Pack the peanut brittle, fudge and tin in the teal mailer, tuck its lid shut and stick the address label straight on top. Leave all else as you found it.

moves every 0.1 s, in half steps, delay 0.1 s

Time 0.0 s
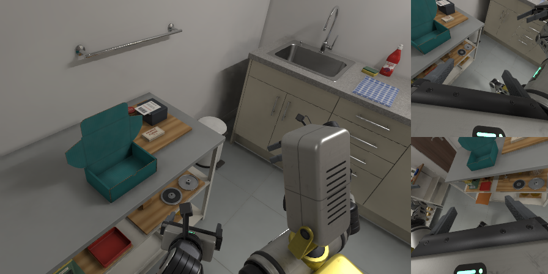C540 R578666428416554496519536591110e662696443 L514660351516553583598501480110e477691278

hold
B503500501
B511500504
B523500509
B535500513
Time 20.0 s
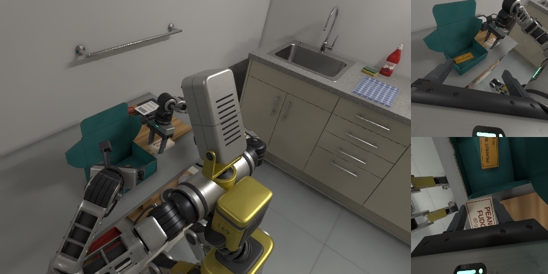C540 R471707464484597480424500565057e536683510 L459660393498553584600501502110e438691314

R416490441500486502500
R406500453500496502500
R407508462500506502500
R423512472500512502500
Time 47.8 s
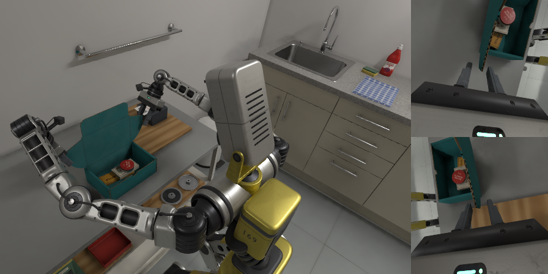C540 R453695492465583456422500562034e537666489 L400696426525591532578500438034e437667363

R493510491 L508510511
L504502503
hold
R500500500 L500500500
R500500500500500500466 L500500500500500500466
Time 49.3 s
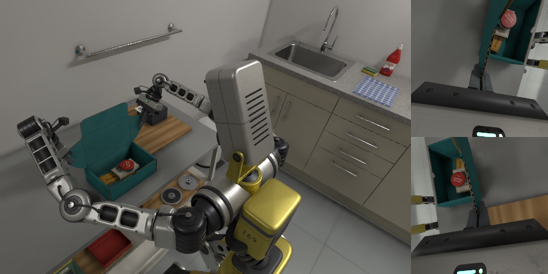C540 R452697490463583458425500566002e538669490 L402697428524591533581501441002e437669362

R512500486501534504500 L518502491502466502500
R515500484501538504500 L520502491504462503500
R513500484501538504500 L520502491504462503500
R511500483501538504500 L519502493504462501500
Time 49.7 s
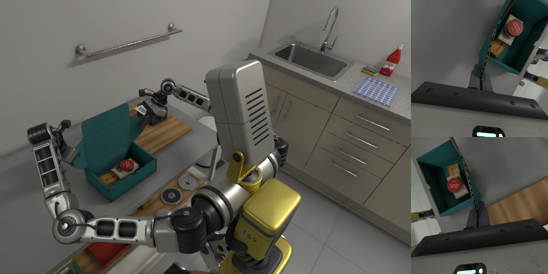C540 R455697487451582472445496583002e549674496 L406697426511591541593504465002e437676350

R511502483499538504500 L519504495504462501500
R509502481499538504500 L519504497504462501500
R507502481499538504500 L519504497504462501500
R505502481499538504500 L520504499504462501500
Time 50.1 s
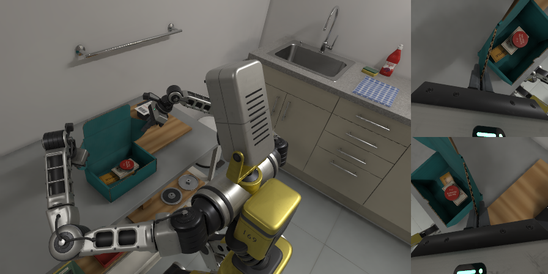C540 R457698484442580488472494596002e556676499 L410698425497589545600506493002e437679341

R505504481499536504500 L520504499504462501500
R503504482499536506500 L520504501504462501500
R501504482499538506500 L520504503504462501500
R501502480499538506500 L518504505504462499500
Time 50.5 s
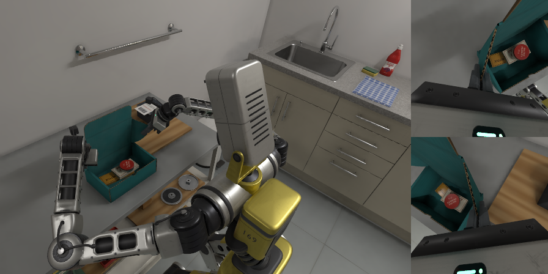C540 R458698480437577506500493600002e558677500 L414698425483587546597507522002e438681336

R499504480497536506500 L518506505504464499500
R497504481497536506500 L519506507506464499500
R497504481499538506500 L519506507506462499500
R495504481497536506500 L517506509506462499500
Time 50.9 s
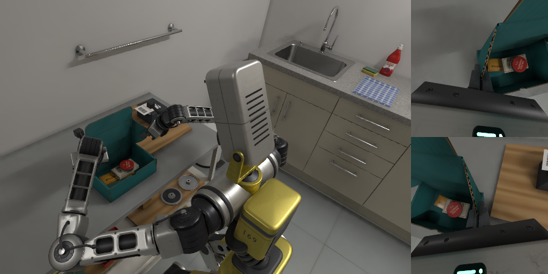C540 R458699476437574524529495595002e553678498 L418699426470585544587505550002e439682336

R494504483497536506500 L517506511506464499500
R494504483499536508500 L517506511508464499500
R494506483500534510500 L517508511510466501500
R496508483502532514500e469498479 L515510508513470506500
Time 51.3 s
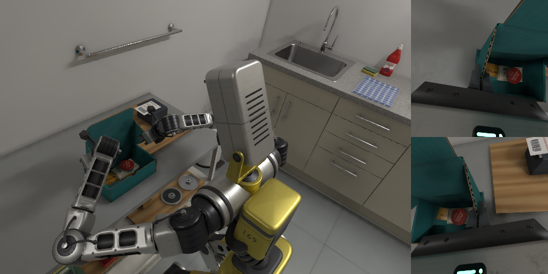C540 R457700472442571540555498583002e545679493 L422700428457582539569502572002e439684341

R498512484505526519500e476484486 L516514504515474510500
R502518486513514522500e492482499 L514520498518486517500
R508522489518504525500e503482507 L513524494521496523500
R509520491517500523500e503480507 L511522494517500523500
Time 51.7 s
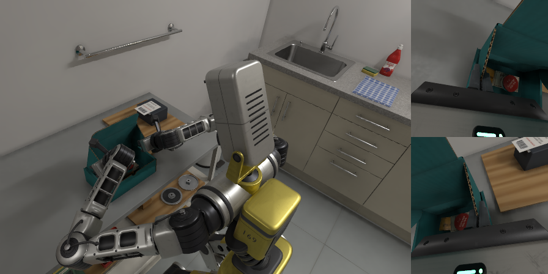C540 R457703469439557555568503573002e540678490 L425703428442570542557497582002e440689341

R507516493512498516500e500486502 L507518497512502516500
R503510496507498509500e498490500 L504512499505502509500
R501504496 L502506500
hold
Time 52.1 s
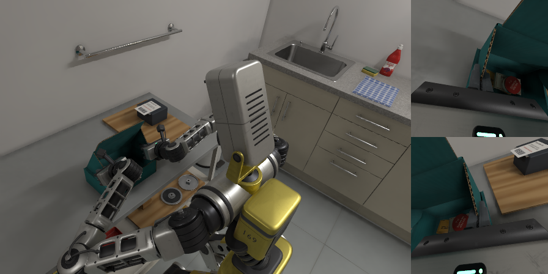C540 R458705468433545559567504574002e541674491 L426706427435559548557496582002e442693334

hold
L500502500498502498526
hold
hold
R500502500
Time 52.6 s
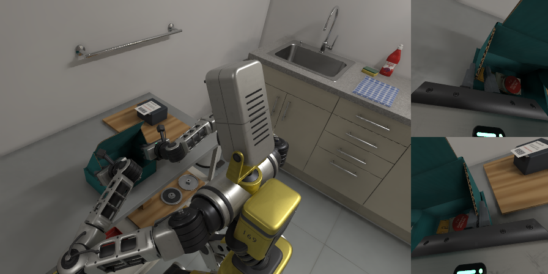C540 R458705468433545559567504574002e540674491 L426706427436560548558496582028e442693334

L509498493
L527498482
L536492473498502500528
L537480471494508501500
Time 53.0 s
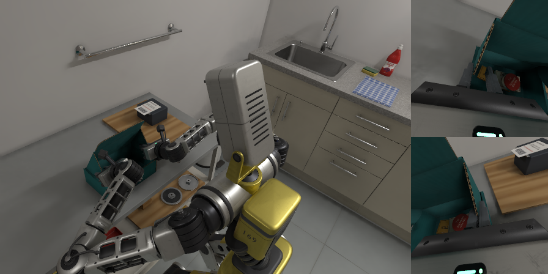C540 R458705468433545558567503574002e541674491 L429706425436560548558496581028e443693333

L530468472488518500500
L520456477482524499500
L513448480480528499500
L513446482480530499500
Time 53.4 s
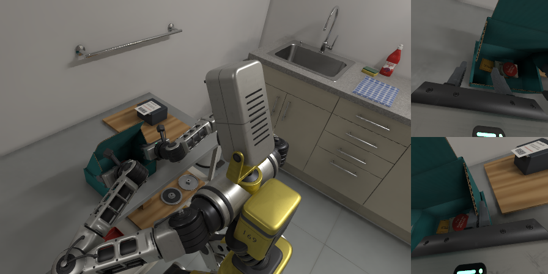C540 R458705468433545558567503574002e541674491 L436699419442564550567503574056e442687329

L513448482480530499500
L511448479480530499500
L511448481478530499500
L511448483478530499500
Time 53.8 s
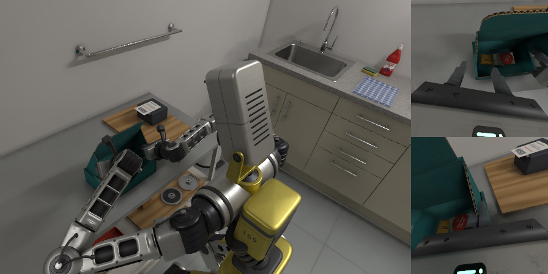C540 R458705468432545558567503574002e541674491 L438687415453572552582513556056e440678326

L508450489480530499500
L505452493480530499500
L504454503480530499500
L502458510480530499500e489460533
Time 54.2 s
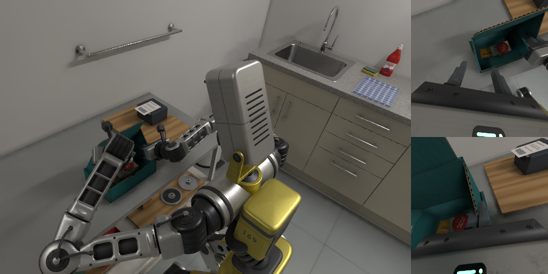C540 R458705468432545558567503574002e541674491 L440676412465580549592520533056e438672329

Re500500500 L497462520480530499500e491452535
Re500502500 L492464529480530499500e491452543
L488470543480530501500e495450550
L484474552480530501500e498448554
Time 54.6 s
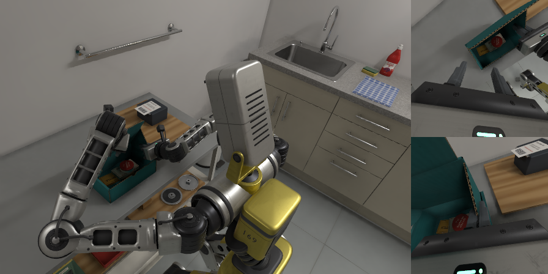C540 R458705468432545559567503574002e541674491 L440667416477588542597523507056e436662338

L481476560480530501500e503444561
L480478566482530499500e510438568
L480480568482530499500e516438567
L480484566482530501500e522442570
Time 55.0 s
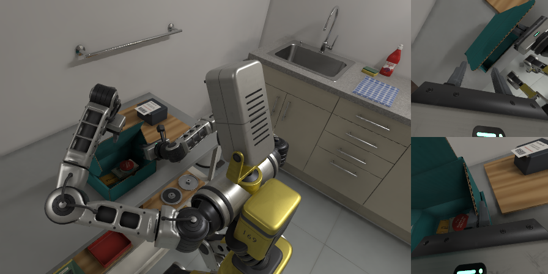C540 R458705468432545559567503574002e541674491 L436662429485594532596522481056e437650351

L483492560482530501500e526448571
L488504555480528501500e529462573
L493520547480528501500
L500536540478528501500e525494562
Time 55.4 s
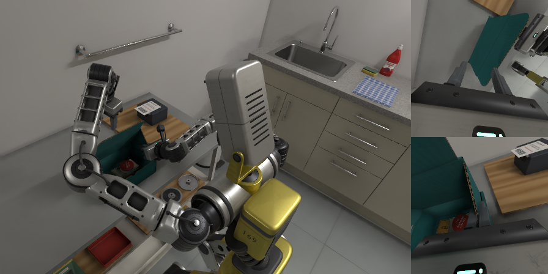C540 R458705468432545559567503574002e541674491 L433660442491598520588517457056e443639367

L504542529480524501500e521496548
L508538517486518502500
L512532504492510501500
L520526491
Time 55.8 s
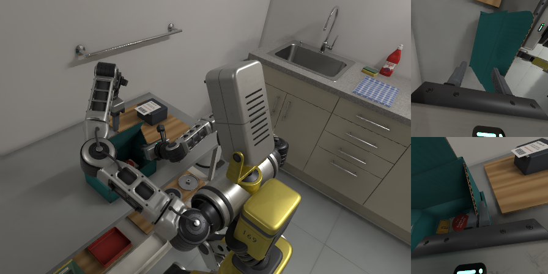C540 R458705468432545558567503574002e541674491 L434668449493600507579510439056e448638378

L523520483
L521518483
L520520485
L518526487
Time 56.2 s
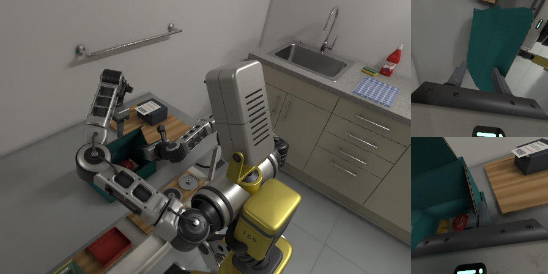C540 R458705468432544559567504575002e541675491 L438672446493600506578510438056e445640374

L516534488
R500500502497502495500 L512538490
L505540495
R500500502 L500538498
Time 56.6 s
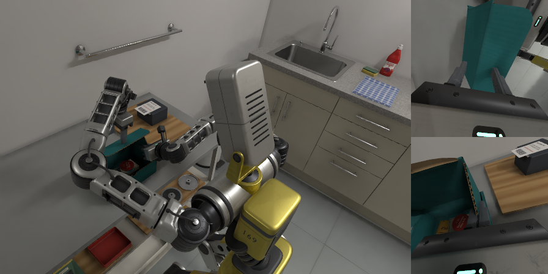C540 R458706468432544559566504575002e541675491 L441678444493600506578509438056e443643371

L496536501
L493534503
L491530505
L489526506
